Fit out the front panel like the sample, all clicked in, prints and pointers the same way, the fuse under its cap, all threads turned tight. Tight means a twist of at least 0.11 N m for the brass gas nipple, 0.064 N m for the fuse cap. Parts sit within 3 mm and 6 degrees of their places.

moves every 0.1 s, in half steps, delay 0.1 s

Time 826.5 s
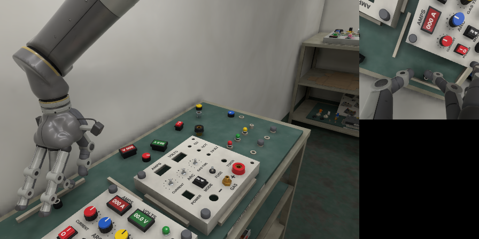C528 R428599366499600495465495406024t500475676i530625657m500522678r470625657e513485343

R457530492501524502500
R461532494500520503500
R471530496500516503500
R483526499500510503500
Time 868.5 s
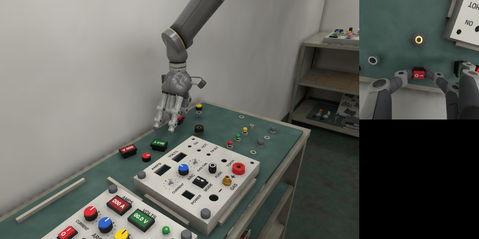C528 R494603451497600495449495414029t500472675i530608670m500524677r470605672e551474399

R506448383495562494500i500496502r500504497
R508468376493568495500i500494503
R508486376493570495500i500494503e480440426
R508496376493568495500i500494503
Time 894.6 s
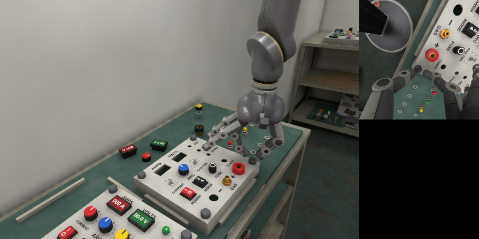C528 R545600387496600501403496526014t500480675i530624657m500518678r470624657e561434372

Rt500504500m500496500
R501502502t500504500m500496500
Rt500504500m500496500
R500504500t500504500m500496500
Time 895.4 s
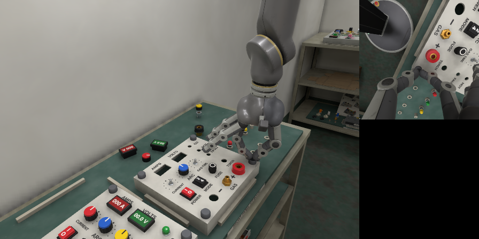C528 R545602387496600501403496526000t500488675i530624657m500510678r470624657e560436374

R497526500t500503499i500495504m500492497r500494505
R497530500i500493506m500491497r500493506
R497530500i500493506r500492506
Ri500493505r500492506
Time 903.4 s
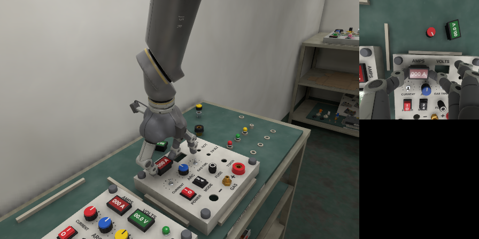C528 R483602382493599514565494575046t500463676i530595676m500533677r470594676e522459318

R493504504488502486500
R494504505488500486500
R497502503492500491500
hold
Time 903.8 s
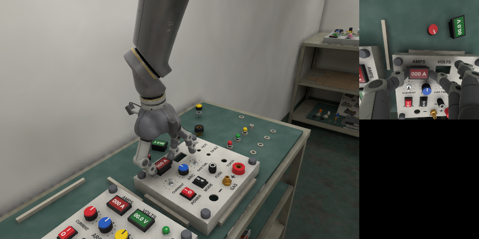C528 R482603383503600506565494575046t500463676i530595676m500533678r470594676e519464320

R500500500
hold
Rt500512497m500482496
R500504500t500505499m500493499
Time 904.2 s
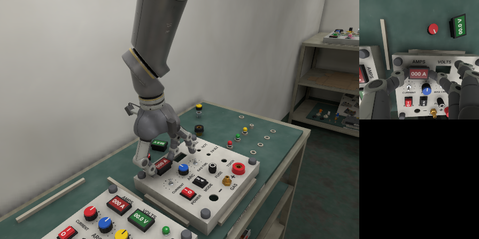C528 R482603383503600505566494575046t500463676i530595676m500533678r470594676e519465320

R500508500t500499500m500501500
Rt500498500m500501500
Rt500497500m500502499
Rt500496500m500502499
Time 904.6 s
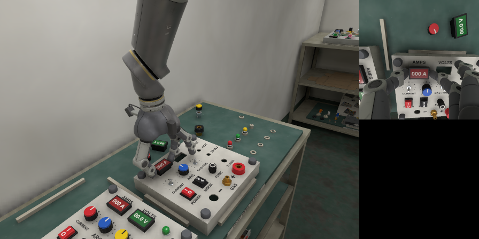C528 R482604383503600505566494575050t500462675i530595676m500536678r470594676e518466321

R500502500t500496500i500502499m500503499r500502499
Rt500496500m500502500
Rt500496500
hold
R501492502498500501500t500497500
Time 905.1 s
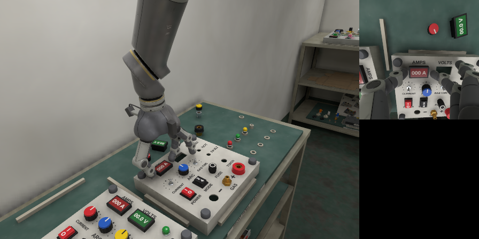C528 R482604383503600505566494575056t500459675i530596675m500538677r470596675e518466321

R501482502496500501500t500500501i500524485m500498501r500523487
R503482503496500501500t500504501i500528482m500496501r500529482
R500490503m500496500
R500496500t500505500m500495500
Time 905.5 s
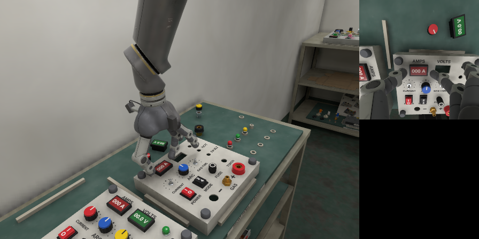C528 R482601383502600503566496575055t500458676i530615664m500537678r470615665e519463322

R500496500t500505500m500495500
R501496502t500505500i500501499m500495500
R501496502t500505500m500495500
R500496500t500505500m500495500
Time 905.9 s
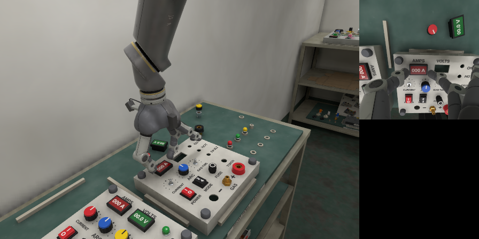C528 R482601383502600503566496575044t500464676i530624657m500531678r470624657e520463322

R500496500t500505500m500495500
R500496500t500505500m500495500
R500496500t500505500m500495500
R500496500t500505500m500495500
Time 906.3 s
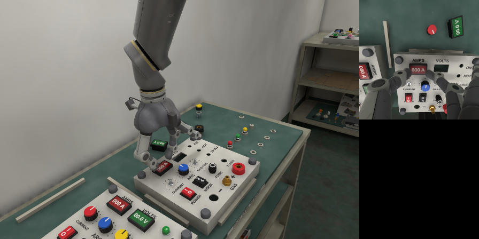C528 R482600383502600503566496575032t500470676i530624657m500525678r470624657e520462322

Rt500505500m500495500
Rt500505500m500495500
R500502500t500505500m500495500
Rt500505500m500495500
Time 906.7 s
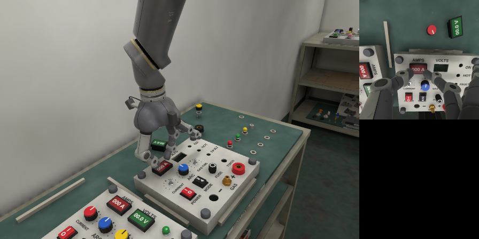C528 R482599383502600503566496575020t500475676i530624657m500519678r470624657e520462322

R500502500t500505500m500495500
R500504500t500505500m500495500
Rt500505500m500495500
R500504500t500505500m500495500
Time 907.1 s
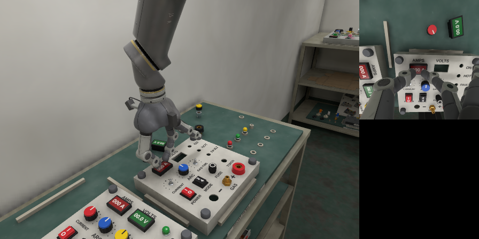C528 R482600383502600503566496575009t500481676i530624657m500513678r470624657e520462322

Rt500505500m500495500
R500502500t500505500
R500504500t500505500
R502510499t500501499m500498499
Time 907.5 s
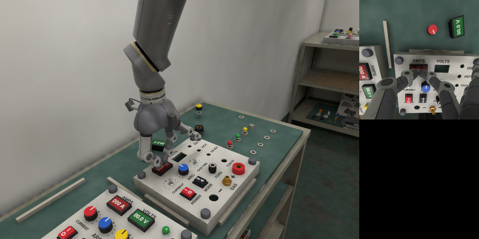C528 R482601383502600503566497575000t500487676i530624657m500508679r470624657e520463322

R503514500t500504498i500498502m500491497r500499501
R501518502i500493506m500492497r500496504
R501524502t500508497i500493506m500486493r500494505
R503530503t500513495i500492506m500479490r500492507
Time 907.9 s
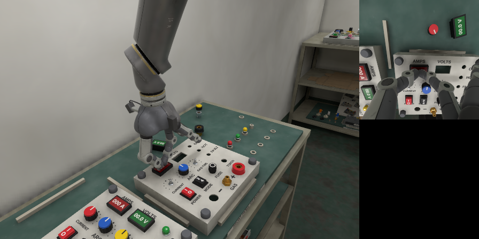C528 R482602383502600503566497575000t500488675i530622659m500507678r470623658e519463323

R503534503i500492506m500479490r500492506
Ri500492506r500492506
R504534505i500492505r500492506
Ri500492505r500492505
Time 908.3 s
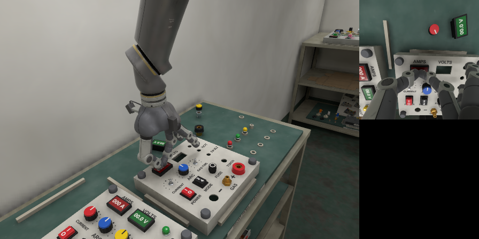C528 R482602383501600502566498575000t500489674i530611668m500506677r470612667e519464324

Ri500492505m500480490
R504532505i500492505r500497502
R504514505i500494503r500495503
R504492505i500497501
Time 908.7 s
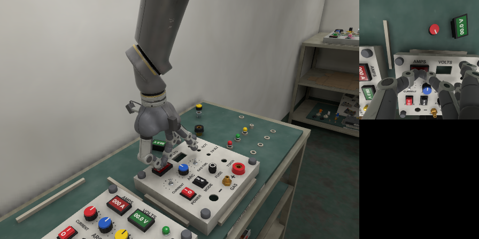C528 R482602383501600502566498575000t500489674i530602673m500506677r470606671e519464324

R501482517503498497500t500506497i500504497m500488493r500500499
R496480529502494499500t500492500i500516490m500506499r500511493
R492490559502484499500t500480501i500520487m500521501r500519487
R485500591502476499500t500479501i500516489m500524501r500519486e491522560
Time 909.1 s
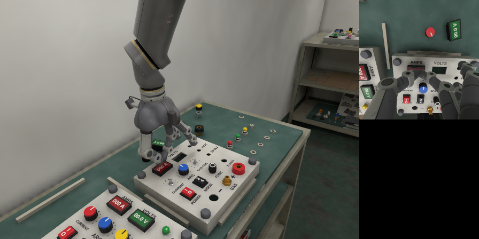C528 R482599388502600503563496578000t500486675i530609669m500509677r470609669e519463327

R485508612500472500500i500512491m500518501r500510492e487536578
R482516619501470502500r500506495e491544589
R487524605501472502500
R488530583501478502500
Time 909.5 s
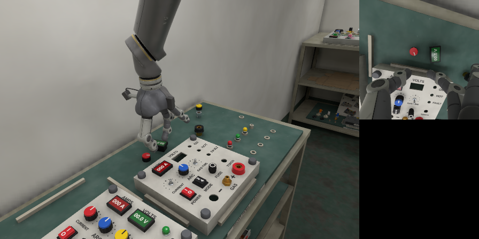C528 R478601409502600504547495588038t500468676i530623658m500530678r470623658e517470341

R491524552503486500500
R496516524
R497506505
R500502500
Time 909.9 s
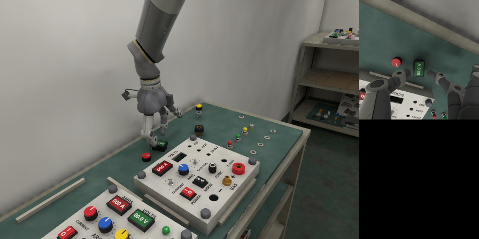C528 R477606422502600505536495593040t500467676i530624657m500531678r470624658e517478352

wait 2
R500500500
hold
R501504502
R502516499500498500500
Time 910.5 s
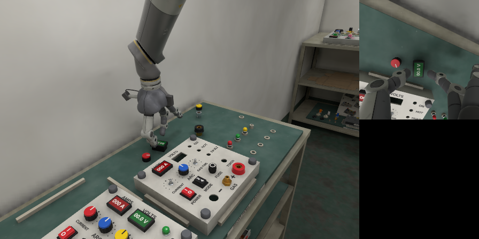C528 R477606422502600505536494593040t500467676i530624657m500531678r470624658e517478352

R500526497t500501500m500498500
R500526500t500505499i500499501m500492498r500499500
R500518500t500504500i500500499m500495500r500501499
R500510500t500504500m500496500
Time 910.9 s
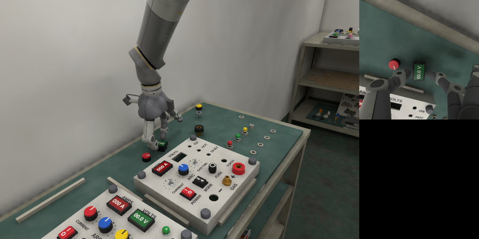C528 R477611422502600505536494593037t500468675i530624657m500528678r470623659e516481353

Rt500504501m500497501
R500500500t500500501m500496501
Rt500502499i500504496m500495498r500502498
Rt500508497i500501499m500488495r500498502
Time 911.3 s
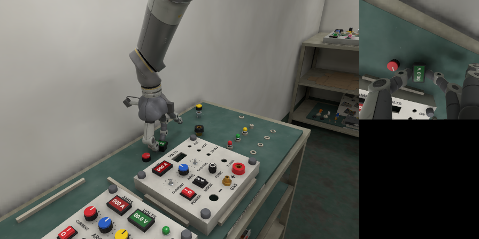C528 R477612422502600505536494593030t500471676i530619662m500525679r470623659e516481353

Rt500513495i500497502m500481492r500494505
R500496500i500494504r500491507
R500486500t500513496i500495504m500482494r500492506
R502468499498506501500i500498502r500494504
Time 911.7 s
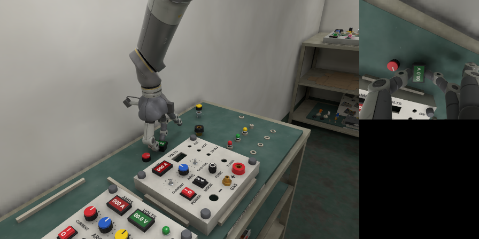C528 R477611422502600505536495593027t500472675i530610669m500523677r470613667e516481353

R506448492498518501500
R511438483501536502500i500499501
R520444470503560500500r500502498
R526458460501582502500
